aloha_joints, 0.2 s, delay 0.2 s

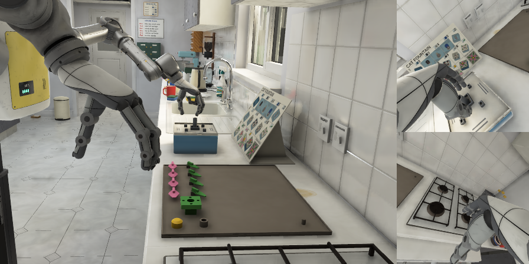R joints 66 108 -70 101 -88 48 -155, 549 -525 302, 0 0 -100, 98 -18 0, 104, tips 9 -10 133, 25 112 135, 6 113 135, -11 113 131. L joints 60 98 -85 122 47 -35 65, 571 464 171, 0 0 -100, -100 1 0, 49, tips 13 -18 134, 25 -83 135, 7 -84 135, -11 -44 71. Torso joints 850. Base. Camera 712 -1043 479, -6 97 -25, 100 7 3
[1.041, 1.718, -1.488, 2.134, 0.827, -0.615, 1.129, 0.47, 0.013, -0.018, 0.134, 0.025, -0.083, 0.135, 0.007, -0.084, 0.135, -0.011, -0.044, 0.071, 1.149, 1.888, -1.220, 1.761, -1.539, 0.843, -2.706, 1.00, 0.009, -0.010, 0.133, 0.025, 0.112, 0.135, 0.006, 0.113, 0.135, -0.011, 0.113, 0.131, 0.850, 0.000, 0.000, 0.000]

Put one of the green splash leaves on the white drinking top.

[1.041, 1.718, -1.488, 2.134, 0.826, -0.615, 1.129, 0.57, 0.010, -0.001, 0.135, 0.020, -0.102, 0.136, 0.005, -0.056, 0.113, -0.011, -0.044, 0.071, 1.148, 1.889, -1.220, 1.761, -1.539, 0.843, -2.707, 1.00, 0.009, -0.010, 0.133, 0.025, 0.112, 0.135, 0.007, 0.113, 0.135, -0.011, 0.113, 0.131, 0.850, 0.000, 0.000, 0.000]
